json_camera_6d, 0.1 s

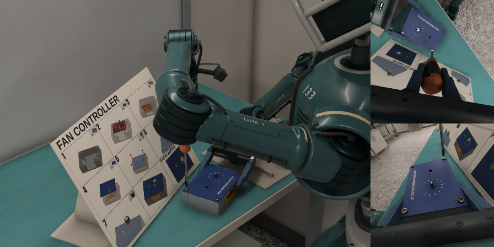R 89 140 1579, -45 75 -49, -87 -23 44, 100. L 0 10 1435, 5 87 48, -19 48 -85, 33. Base. Camera 1783, -2 -87 -49
{"right": {"position": [0.089, 0.140, 1.579], "rotation": [-0.216, -0.626, -0.749, -0.867, -0.230, 0.442], "gripper": 0.100}, "left": {"position": [0.000, 0.010, 1.435], "rotation": [0.980, 0.054, -0.191, -0.193, 0.482, -0.855], "gripper": 0.033}, "base": [0.000, 0.000, 0.000]}

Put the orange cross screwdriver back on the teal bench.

{"right": {"position": [0.089, 0.140, 1.579], "rotation": [-0.216, -0.626, -0.749, -0.867, -0.230, 0.442], "gripper": 0.090}, "left": {"position": [0.000, -0.002, 1.428], "rotation": [0.983, -0.124, 0.137, 0.180, 0.471, -0.863], "gripper": 0.000}, "base": [0.000, 0.000, 0.000]}
